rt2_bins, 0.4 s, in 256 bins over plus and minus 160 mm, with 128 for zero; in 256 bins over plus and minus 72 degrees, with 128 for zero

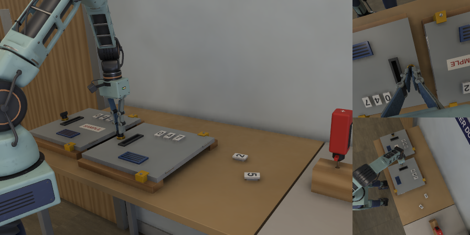R 432 295 82, 0 0 -100, -33 94 0, 7. Base. Camera -40 -797 533, 52 78 -34, 82 -57 -7

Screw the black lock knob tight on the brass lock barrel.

0 128 128 130 128 128 128 172 128 128 128
